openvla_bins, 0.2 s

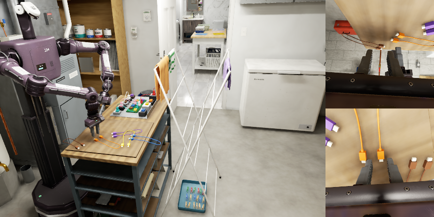R -438 162 1517, -4 88 48, -55 38 -75, 29. L -452 32 1638, -23 93 -30, 93 12 -34, 29. Base. Camera 848, -4 -90 -43

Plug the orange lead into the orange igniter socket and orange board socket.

128 141 133 128 130 129 67 128 128 128 128 128 128 67 128 128 128
